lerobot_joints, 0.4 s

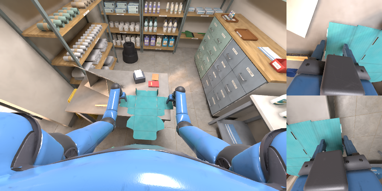R joints 6 21 67 6 -86 -6, 571 -241 14, 5 10 -99, 1 -99 -10, 60. L joints 5 21 68 4 -86 -4, 570 240 15, 5 -6 -100, 1 -100 6, 61. Torso joints 744. Base. Camera 99 4 856, 54 3 -84, 6 -100 0
{"right_j1.pos": 5.7, "right_j2.pos": 21.3, "right_j3.pos": 66.8, "right_j4.pos": 6.0, "right_j5.pos": -85.8, "right_j6.pos": -6.2, "right_grip.pos": 64, "left_j1.pos": 4.6, "left_j2.pos": 20.9, "left_j3.pos": 67.7, "left_j4.pos": 3.9, "left_j5.pos": -86.0, "left_j6.pos": -4.2, "left_grip.pos": 64, "t1.pos": 743.8, "forward.pos": 0.0, "left.pos": 0.0, "turn_left.pos": 0.0}

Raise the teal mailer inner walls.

{"right_j1.pos": 4.7, "right_j2.pos": 20.6, "right_j3.pos": 72.1, "right_j4.pos": 6.7, "right_j5.pos": -90.4, "right_j6.pos": -4.6, "right_grip.pos": 64, "left_j1.pos": 4.3, "left_j2.pos": 20.5, "left_j3.pos": 72.5, "left_j4.pos": 6.3, "left_j5.pos": -90.5, "left_j6.pos": -3.9, "left_grip.pos": 65, "t1.pos": 743.8, "forward.pos": -0.1, "left.pos": 0.0, "turn_left.pos": 0.0}
